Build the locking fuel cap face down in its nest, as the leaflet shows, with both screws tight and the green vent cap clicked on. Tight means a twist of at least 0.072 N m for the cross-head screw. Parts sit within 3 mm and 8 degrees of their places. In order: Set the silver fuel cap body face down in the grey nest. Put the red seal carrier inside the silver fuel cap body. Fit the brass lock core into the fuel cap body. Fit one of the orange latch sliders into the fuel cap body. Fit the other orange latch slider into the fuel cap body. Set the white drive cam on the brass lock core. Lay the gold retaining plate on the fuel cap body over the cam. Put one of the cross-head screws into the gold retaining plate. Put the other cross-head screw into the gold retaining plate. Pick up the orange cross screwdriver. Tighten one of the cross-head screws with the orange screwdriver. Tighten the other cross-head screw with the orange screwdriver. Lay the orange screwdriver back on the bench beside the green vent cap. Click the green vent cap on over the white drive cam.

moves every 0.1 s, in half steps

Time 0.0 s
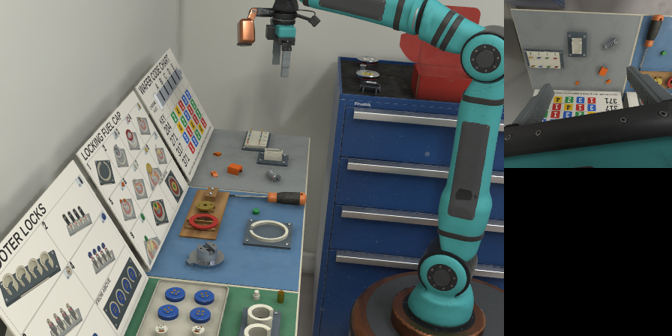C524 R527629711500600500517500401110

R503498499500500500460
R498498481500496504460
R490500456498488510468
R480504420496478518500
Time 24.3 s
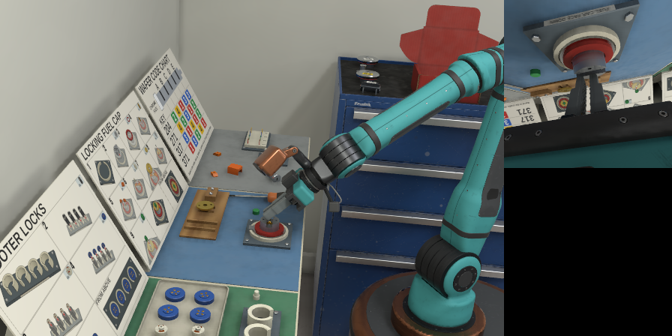C524 R519689612431572501498500400007

R485474546500468491500
R484482548500466491500
R482486549502466492500
R483486552502464490500
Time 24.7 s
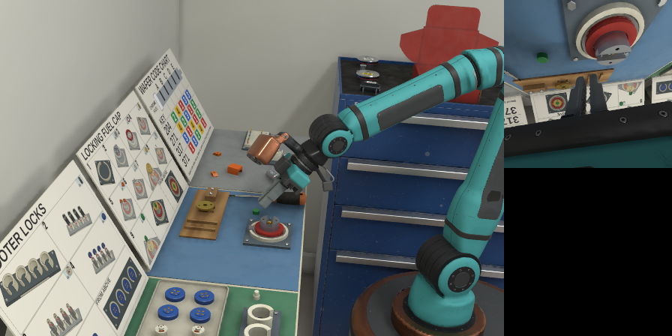C524 R517687619435575490515499401007

R482488553504464491500
R480490557505462489500
R479492559505458489521
R475490572506450487500
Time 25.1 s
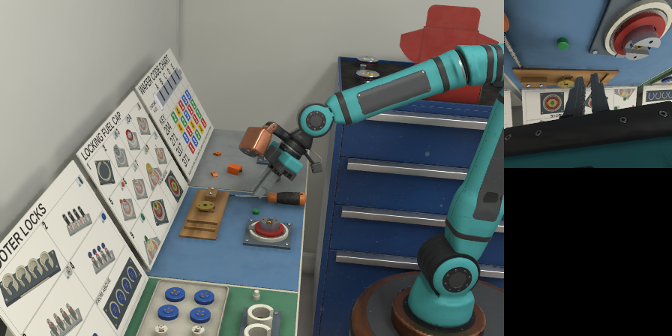C524 R513685629445580477539500408021

R472492589507440485500
R465492603512432484500
R463494613515428483500
R463496617518424484500
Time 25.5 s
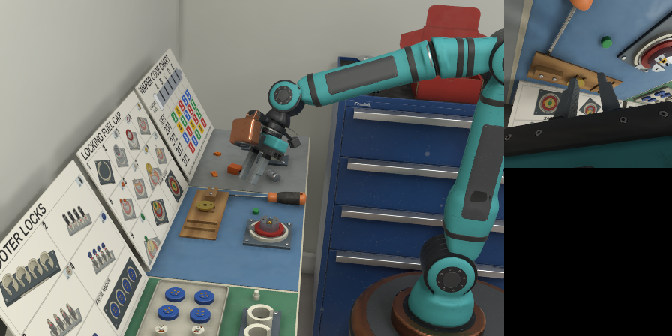C524 R507684646465586464571500430028

R463498622520422485500
R464500625522422486500
R463502626524422487500
R464504629527422490500
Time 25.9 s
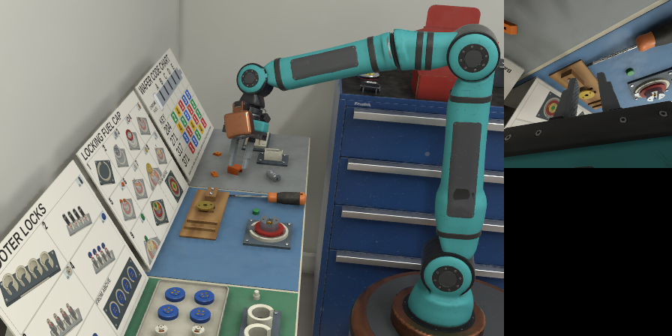C524 R500684667488592464595500469028

R464504629527422495500
R464506631528422497500
R464506631527422499500
R464510631528422502500
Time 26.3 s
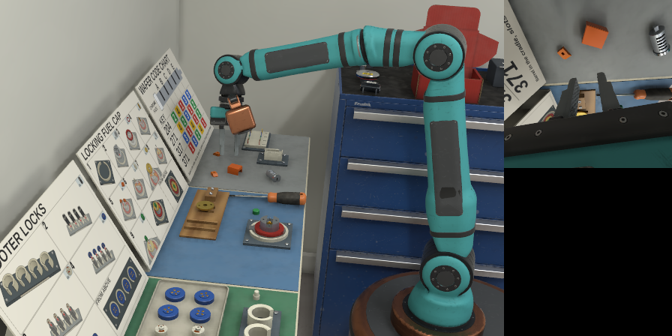C524 R493685690502597475599501514028

R464512631527422504500
R464514629525426507500
R466514625524430509500
R468516615522438510500
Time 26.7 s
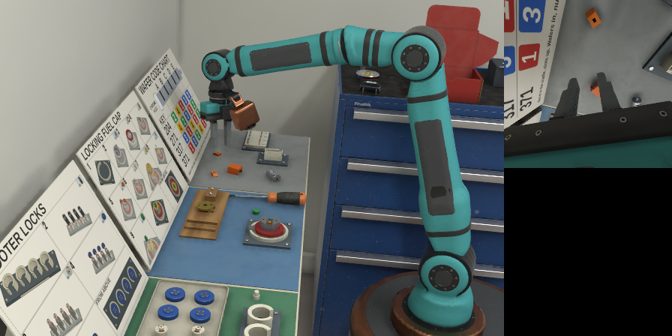C524 R488688709505599488587501550028

R473516602517444510500
R474518589515452509500
R477520578513458510500
R485516557510470507500
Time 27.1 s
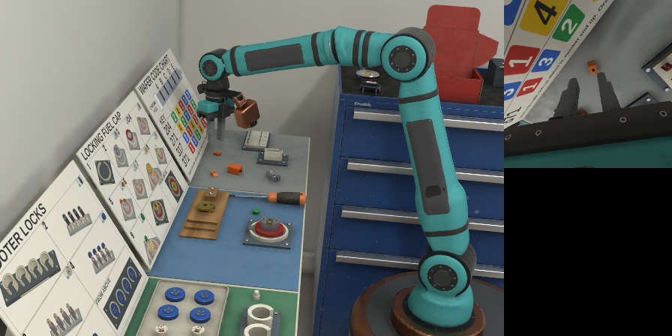C524 R483692727501600497565501576028

R492506532
hold
hold
R501498498502500501500
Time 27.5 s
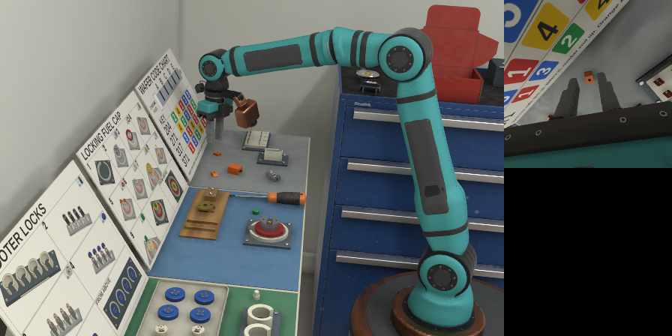C524 R482692729500600499562500579028

hold
R501514498
R501536498
R501552498
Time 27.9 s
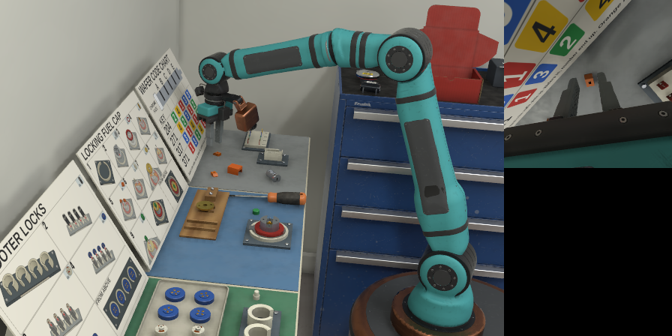C524 R482695729500600500562500579028

R501556498
R501540498
hold
hold
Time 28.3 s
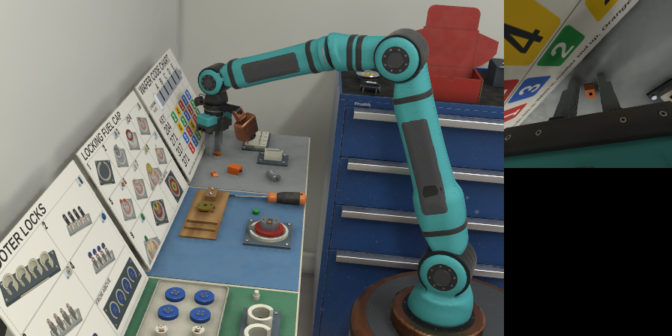C524 R482703729500600500562500579028

hold
hold
R503498499500500500472
hold
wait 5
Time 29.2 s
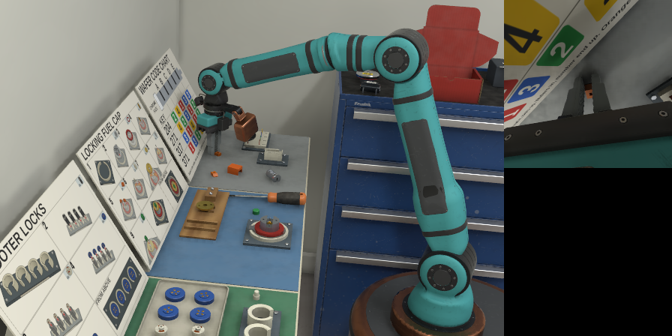C524 R482703729500600500562500579013

R508478484500504500500
R514456465500510500500
R527440433502518501500
R534438408500526500500
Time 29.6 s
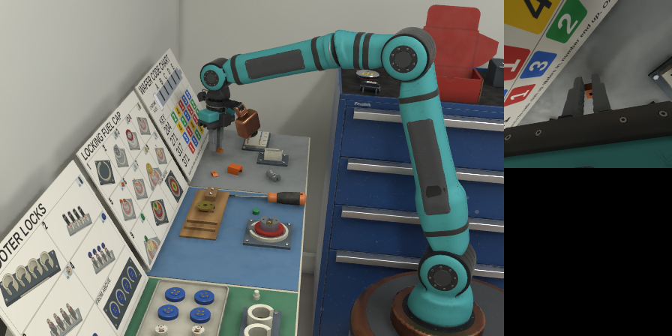C524 R484696723500600500567500574013

R542448391500530500500
R543456383497532501500
R545468380497532501500
R547472376497532501500
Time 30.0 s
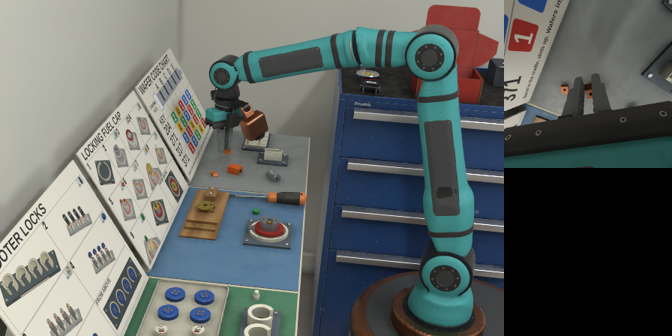C524 R490690706500600500578500562013

R547478374498532499500
R547482374498532499500
R547486376498532499500
R547488376500532500500
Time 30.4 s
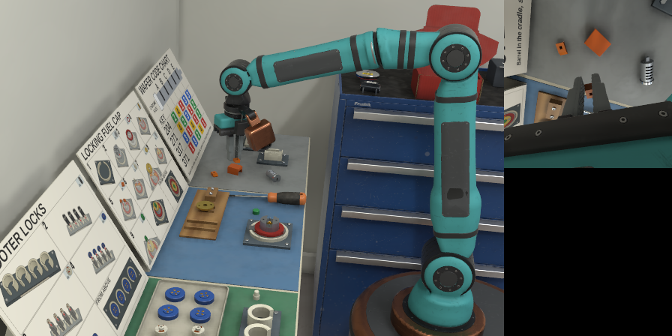C524 R499687682500600500590500544013

R547490374500532500500
R547492374498532499500
R547496374497532501500
R547498374497530501500
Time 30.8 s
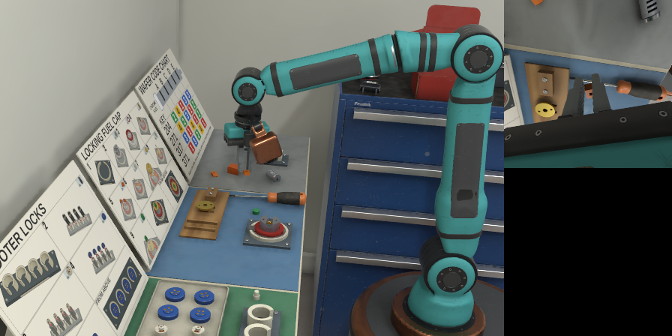C524 R507686661500600500596500526013

R547500374497530501500
R547502374498530499500
R547506376498530499500
R544510382498528499500
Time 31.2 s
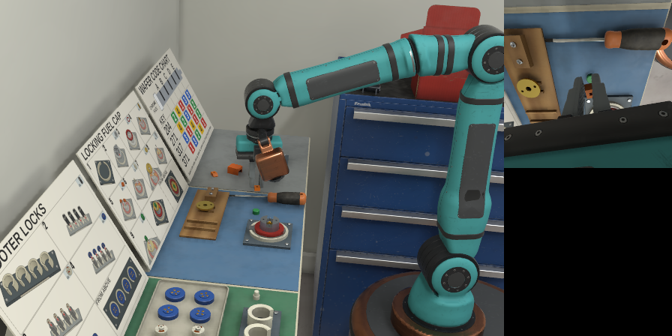C524 R514687640500600501600500509013

R538510394497524501500
R532510411497520501500
R527510427498516499500
R523510436498514499500
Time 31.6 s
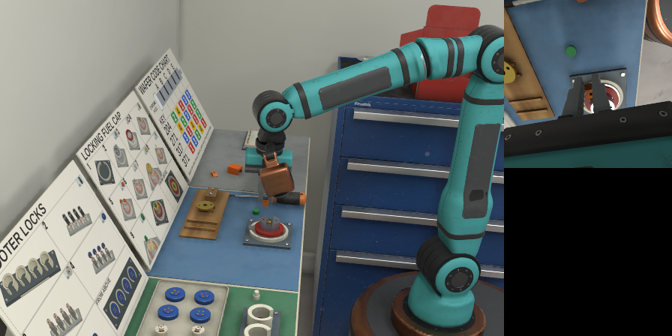C524 R519689627500600500600500498013

R520512443498514499500
R520512448497512501500
R514510465
hold
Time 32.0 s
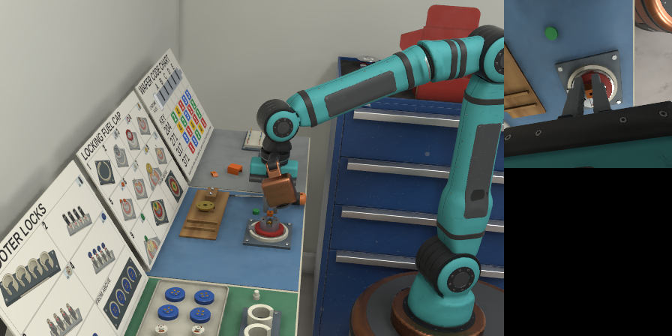C524 R523691618500600500600500491013

hold
R502498501500500500500
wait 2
R502500501
R502502501
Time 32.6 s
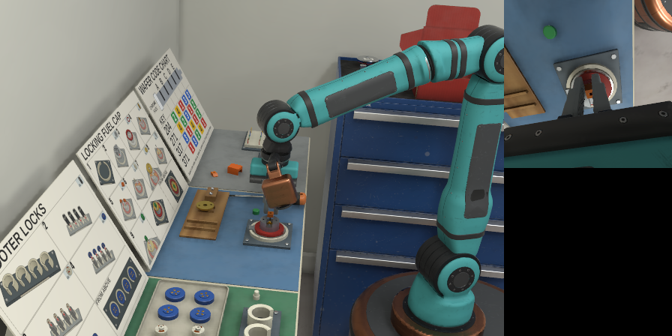C524 R523691617500600499600500491013

R502504501
R502506501
hold
hold
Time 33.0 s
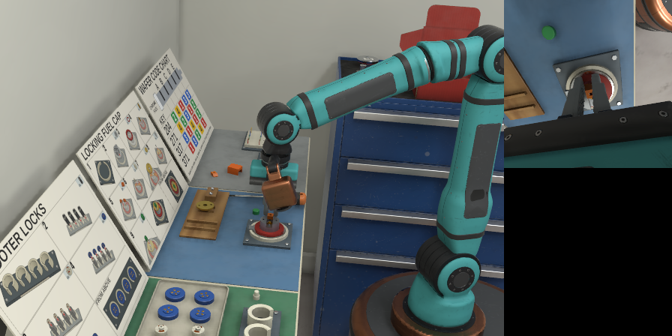C524 R523693617500600499600500491013

hold
R502498501
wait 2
R502504501
R502510501
R502510501
hold
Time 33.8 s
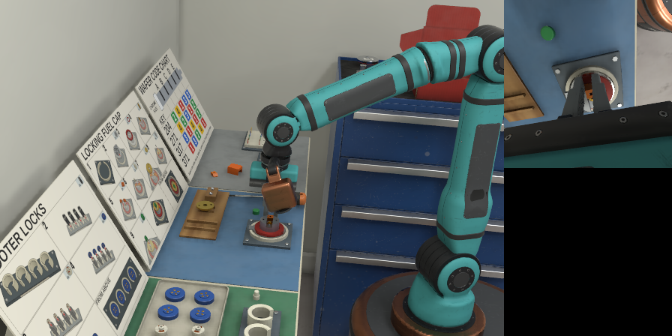C524 R523694617500600499600500491013

hold
hold
R502500501500500500511
hold
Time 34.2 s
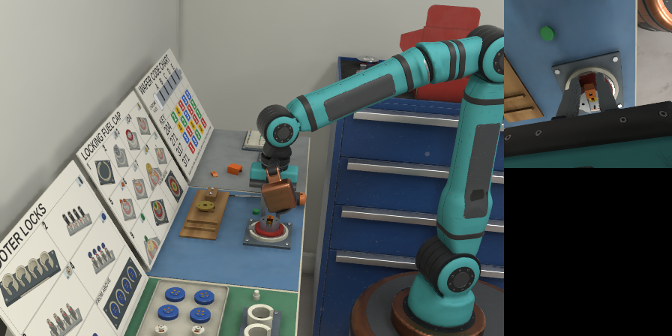C524 R523694617500600499600500491024

hold
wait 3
R496478509500498500500
R489460524500494500500
R474450552500486500500
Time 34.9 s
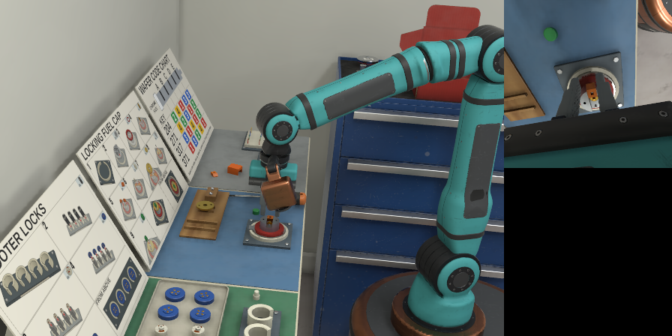C524 R522692619500600499600500492024

R460456581500480500500
R449470600500476500500
R445478609500476500504
R444486611502474501500
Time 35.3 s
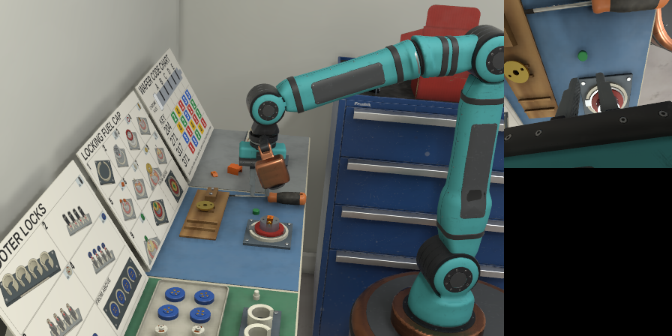C524 R514686633500600499600500505028

R444490611502474501500
R444496611502474501500
R444500611502476501500
R444502611502476501500
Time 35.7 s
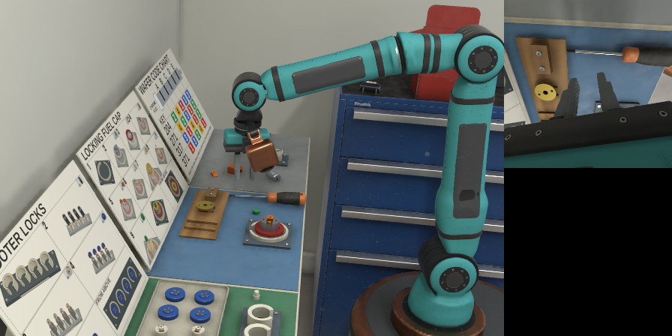C524 R504685652500600498598500520028

R444504611504476502500
R444508611504476502500
R445514609503476499500
R448518602503478499500
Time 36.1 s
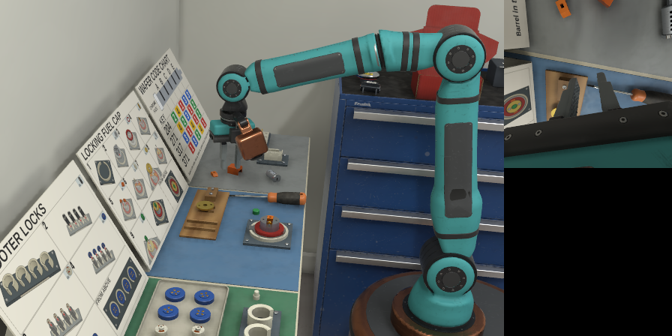C524 R495686671500600499594500533028

R455522592502482501500
R462524577502484501500
R471524562502488501500
R480518539
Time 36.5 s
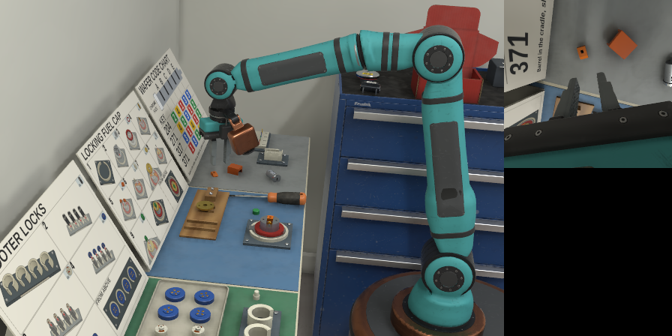C524 R488690683500600499591500542028

hold
hold
hold
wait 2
R502498496
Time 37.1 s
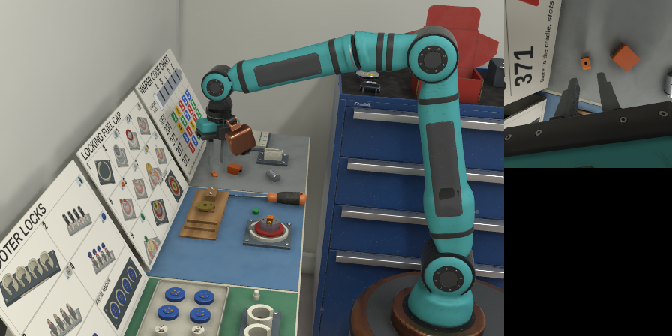C524 R486692687500600500590500544028

R503498495
hold
hold
hold
R503520499
